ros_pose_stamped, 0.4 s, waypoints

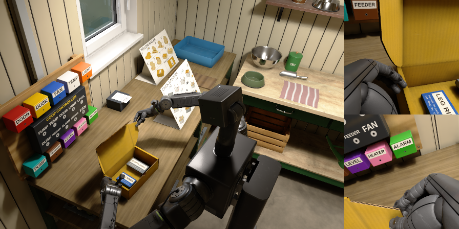R 591 -179 183, -1 85 -53, 96 -15 -25, 1, tips 13 32 105, 20 45 106, 6 46 106, -8 34 55, -18 33 50. L 482 122 86, 0 -67 -74, -99 -8 8, 48, tips 13 -9 104, 20 -70 105, 5 -70 105, -8 -34 55, -18 -32 50. Base. Camera -130 708 1210, 38 -67 -64, -84 -54 6
right_pose: {position: {x: 0.5906, y: -0.1794, z: 0.1831}, orientation: {x: -0.700, y: -0.522, z: -0.286, w: 0.394}}
right_gripper: {position: 0.0010}
right_thumb: {thumb_x: 0.0128, thumb_y: 0.0318, thumb_z: 0.1053}
right_index: {index_x: 0.0201, index_y: 0.0451, index_z: 0.1061}
right_middle: {middle_x: 0.0056, middle_y: 0.0458, middle_z: 0.1060}
right_ring: {ring_x: -0.0083, ring_y: 0.0340, ring_z: 0.0553}
right_little: {little_x: -0.0183, little_y: 0.0329, little_z: 0.0501}
left_pose: {position: {x: 0.4824, y: 0.1224, z: 0.0863}, orientation: {x: 0.693, y: -0.624, z: 0.240, w: 0.270}}
left_gripper: {position: 0.0485}
left_thumb: {thumb_x: 0.0128, thumb_y: -0.0087, thumb_z: 0.1043}
left_index: {index_x: 0.0196, index_y: -0.0700, index_z: 0.1053}
left_middle: {middle_x: 0.0054, middle_y: -0.0696, middle_z: 0.1049}
left_ring: {ring_x: -0.0080, ring_y: -0.0336, ring_z: 0.0550}
left_little: {little_x: -0.0176, little_y: -0.0325, little_z: 0.0497}
base: {forward: 0.0000, left: 0.0000, turn_left: 0.000}

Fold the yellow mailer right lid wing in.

right_pose: {position: {x: 0.5789, y: -0.1797, z: 0.1831}, orientation: {x: -0.718, y: -0.503, z: -0.329, w: 0.351}}
right_gripper: {position: 0.0000}
right_thumb: {thumb_x: 0.0149, thumb_y: 0.0504, thumb_z: 0.0969}
right_index: {index_x: 0.0181, index_y: 0.0365, index_z: 0.1023}
right_middle: {middle_x: 0.0045, middle_y: 0.0378, middle_z: 0.1012}
right_ring: {ring_x: -0.0083, ring_y: 0.0340, ring_z: 0.0523}
right_little: {little_x: -0.0173, little_y: 0.0329, little_z: 0.0481}
left_pose: {position: {x: 0.4812, y: 0.1209, z: 0.0768}, orientation: {x: 0.695, y: -0.624, z: 0.236, w: 0.269}}
left_gripper: {position: 0.0335}
left_thumb: {thumb_x: 0.0024, thumb_y: -0.0127, thumb_z: 0.1028}
left_index: {index_x: 0.0177, index_y: -0.0678, index_z: 0.1054}
left_little: {little_x: -0.0172, little_y: -0.0325, little_z: 0.0490}
